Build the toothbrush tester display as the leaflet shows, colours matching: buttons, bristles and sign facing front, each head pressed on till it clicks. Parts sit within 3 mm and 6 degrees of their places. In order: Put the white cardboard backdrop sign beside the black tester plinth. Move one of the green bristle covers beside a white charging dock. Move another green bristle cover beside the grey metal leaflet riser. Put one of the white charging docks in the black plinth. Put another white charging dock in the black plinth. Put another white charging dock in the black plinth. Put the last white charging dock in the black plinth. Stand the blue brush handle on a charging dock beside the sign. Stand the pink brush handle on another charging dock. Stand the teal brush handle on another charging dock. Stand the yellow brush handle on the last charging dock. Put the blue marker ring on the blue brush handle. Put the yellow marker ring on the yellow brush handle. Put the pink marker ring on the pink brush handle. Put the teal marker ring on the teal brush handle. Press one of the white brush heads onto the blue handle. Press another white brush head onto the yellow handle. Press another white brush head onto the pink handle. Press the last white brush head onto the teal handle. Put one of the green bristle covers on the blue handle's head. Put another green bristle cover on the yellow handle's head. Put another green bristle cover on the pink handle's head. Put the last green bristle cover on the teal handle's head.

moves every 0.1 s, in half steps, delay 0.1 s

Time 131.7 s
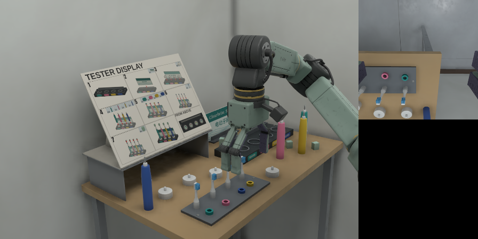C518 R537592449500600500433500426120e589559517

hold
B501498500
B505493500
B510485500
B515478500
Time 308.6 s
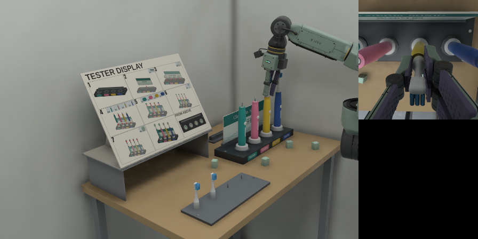C518 R581593610486598510567502574014e665570570

R498496500
R500496500
hold
hold
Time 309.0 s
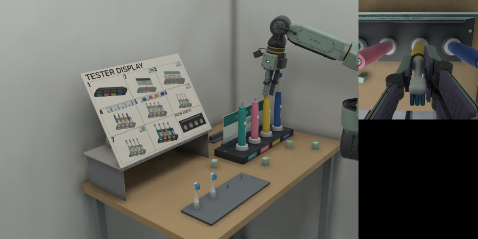C518 R581593611486599510567502574014e664569570

R500498500
hold
hold
hold
R500498500
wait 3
R500502498
R500506498
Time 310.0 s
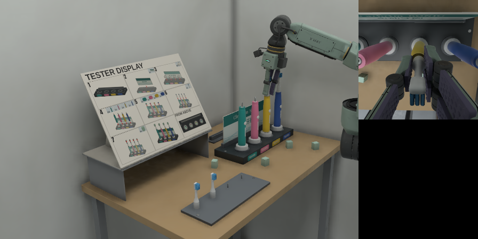C518 R581593611486599510567502574014e664569570

hold
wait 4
R500502502
hold
hold
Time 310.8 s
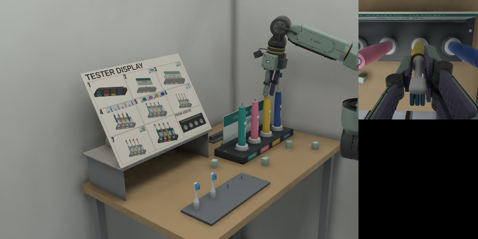C518 R581593611486599510567502574014e665570570

hold
R500502500500500500518
hold
hold
hold
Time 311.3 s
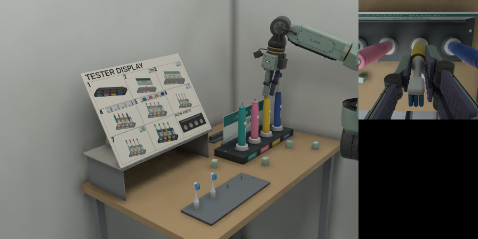C518 R581594611486599510567502574020e665570570

hold
hold
R500490500
R500470500
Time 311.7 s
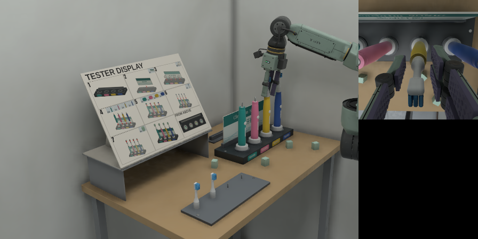C518 R581593611486599510567502574032e665570570

R500444500
R500418500
R494408490
R485412473e464464498
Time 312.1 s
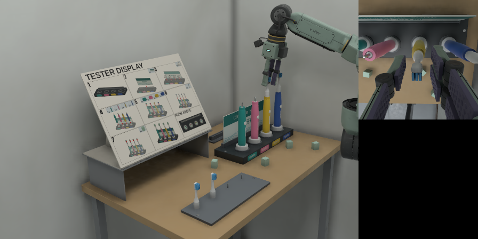C518 R581581611486598510567503574032e662564569

R471444449e472478499
R460488428e488488499
R452522414500502500500e498494498
R449536406500502500500e496496500
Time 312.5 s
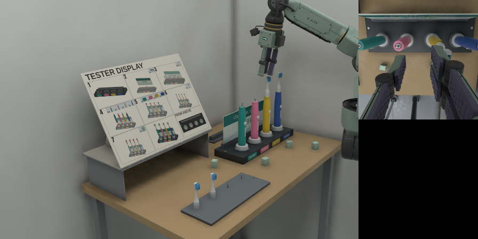C518 R575572599486598510567502574032e656559568

R449540406500502500500e487508511
R449540408500502500500e477510515
R449540408
R449542406498502500500
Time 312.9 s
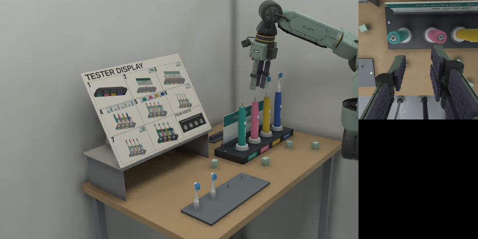C518 R564580580486598511569501573032e654559570

R449540406
R449538408500502500500e451498514
R449540406500502500500e437508521
R449540406e431506519
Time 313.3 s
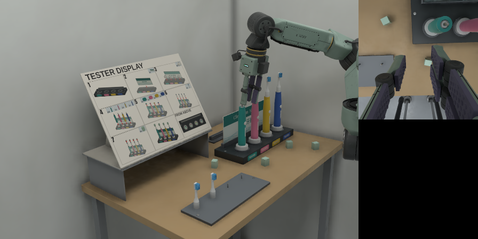C518 R553588561487598512570501572032e647557571

R449540408498502500500e421510520
R449538408e413508514
R447540406500502500500e401518515
R449540408500502500500e402508503
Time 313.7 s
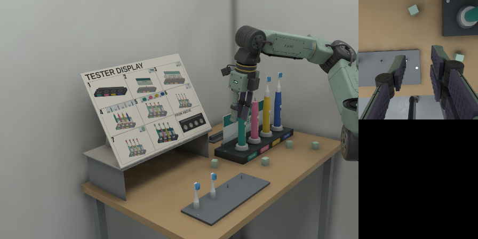C518 R543596543488599512571501571032e630559575

R449538408500502500500e398510499
R452538410e395512491
R450538410498502500500e397510483
R449540408e391520479
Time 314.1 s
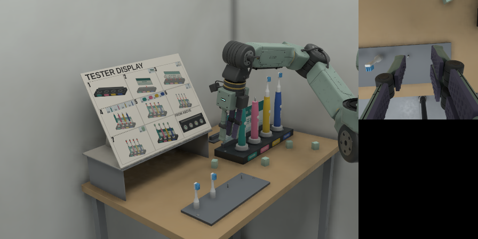C518 R532604524488599513572500570032e609560575

R452540412500502502500e394518471
R458540422500502502500e414510468
R467540440
R478536463
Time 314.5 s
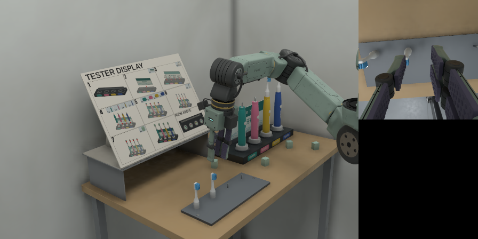C518 R523613506489599513573500568032e588563569

R489526483
R498512494
R500502498
hold
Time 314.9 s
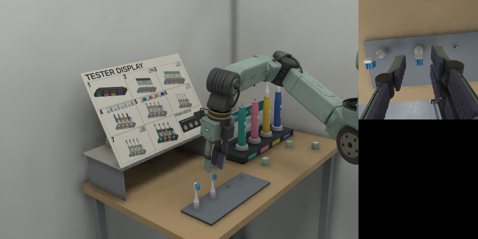C518 R521617503488598513573500568032e582564567

hold
hold
R500510502500492500500
R498526502500486500500
R498552502500486500500
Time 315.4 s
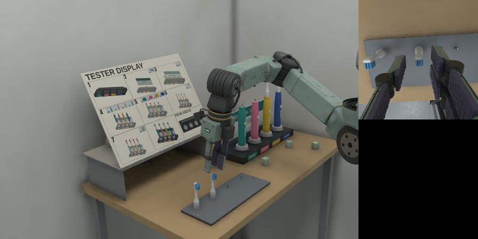C518 R521618503488598512571500571032e583564567

R498572502500492500500
R500580500500496500500
R500572500
R502552498
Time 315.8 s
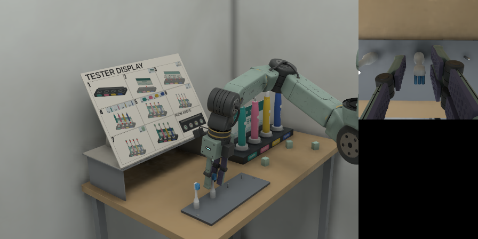C518 R520633503487599511567500574032e581570569

R502532500
R502516500
hold
hold
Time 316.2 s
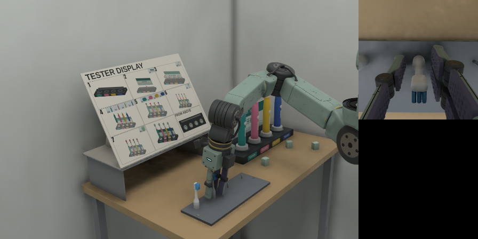C518 R521639503487598512567500574032e580573570

hold
hold
R498500500500500500468
hold
R500500500
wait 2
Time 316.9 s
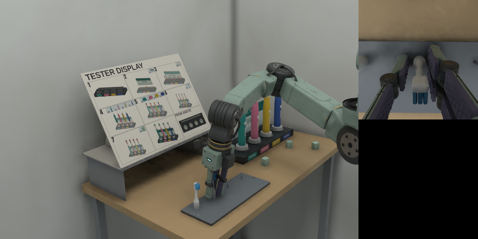C518 R520639503487598511567500574020e580573570

hold
hold
hold
R500496500
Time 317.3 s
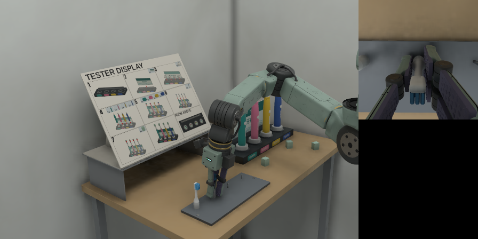C518 R520639503487598511567500574014e580573570

R500480500e500500500
R502460504
R515446519
R532442538
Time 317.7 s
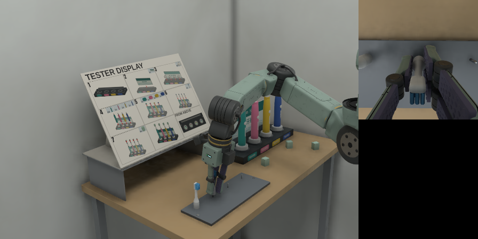C518 R521635503487598511567500574014e581573570

R549444558
R560450571
R568452581
R568454583e608512533
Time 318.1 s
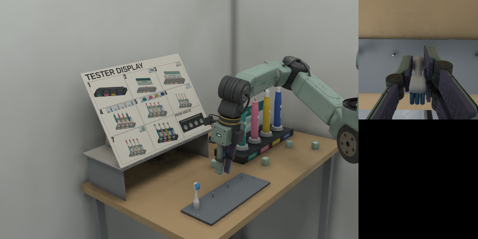C518 R529623514486598511567501575014e596569576

R566454581e601518525
R566454583
R564452587
R558452589e612492496
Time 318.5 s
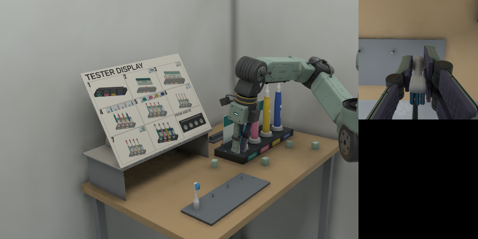C518 R543614530486598511567501575014e619573581

R551452592e601484487
R545452594e593480481
R537454594e579484480
R533454599e561492483
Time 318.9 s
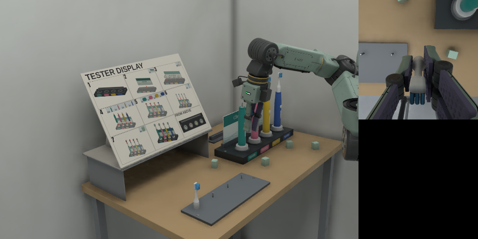C518 R554604549487598511567501575014e640571580

R527454599e549486480
R523454601e541474476
R523452603
R523454603
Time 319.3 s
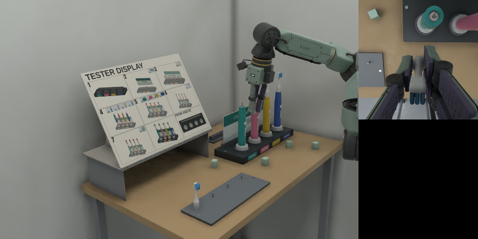C518 R561594569487599511567501575014e651568575

R521460599
R518470589
R513488563
R508504542
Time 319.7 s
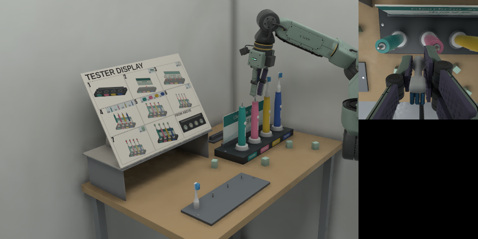C518 R565586589487599510567501575014e653567574

R503510520
hold
hold
R500500500
